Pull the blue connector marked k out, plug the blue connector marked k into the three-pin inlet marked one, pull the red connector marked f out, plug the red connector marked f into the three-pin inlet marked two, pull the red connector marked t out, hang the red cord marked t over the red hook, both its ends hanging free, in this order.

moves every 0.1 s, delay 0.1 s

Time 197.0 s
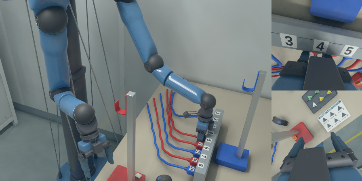C534 R470718439522594474423500436094e419685520 L584752518500600500461500408035e524672567

hold
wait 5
L494499503
L489499505
L485499505500495501500
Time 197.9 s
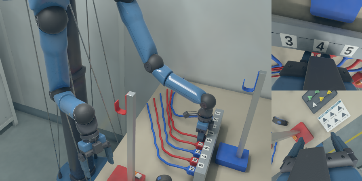C534 R470718439522594474423500436094e419685520 L584752518500600500461500408033e524673567

L484499504500493501500
L485499507501503501500
L486499510501512502500
L485499507501503503500
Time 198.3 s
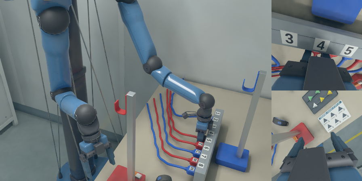C534 R471718438521594474423500436094e419685520 L584752518502600499463500407033e522675568

L483500504501490503500
L484500506501498502500
L486500510502511503500
L485499508502502503500
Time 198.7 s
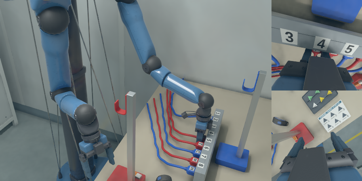C534 R471718438521594474423500436094e419685520 L583752518502600499463500407033e521675569

L483500504501490503500
L484500506501499503500
L486500510502512503500
L486500509501507502500
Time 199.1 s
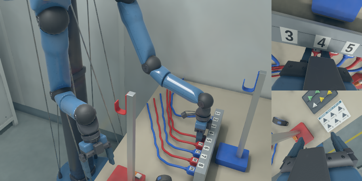C534 R471718438521594474423500436094e419685520 L582752518502600499462500407033e520675569

L487500504501496502500
L491500502501495501500
L498500500500498500500
hold
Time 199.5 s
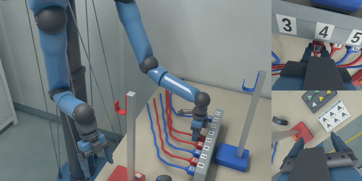C534 R469717439522594474423500436094e418685520 L578751520500600500461500408033e518676571

hold
hold
L500499500
L498499501
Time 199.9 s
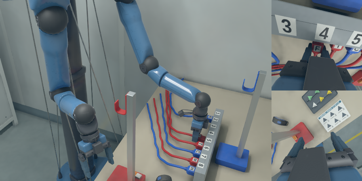C534 R470718439522594474423500436094e419685520 L578752520500600500461500408033e519676571

L492499505
L490499510
L498500517
L508500524
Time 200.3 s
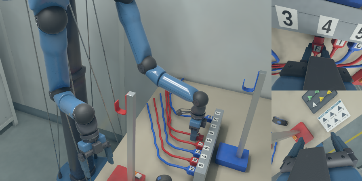C534 R470718439522594474423500436094e419685520 L576752522500600500461500408033e516678573

L514500529
L518500532
L518500533
L517500531
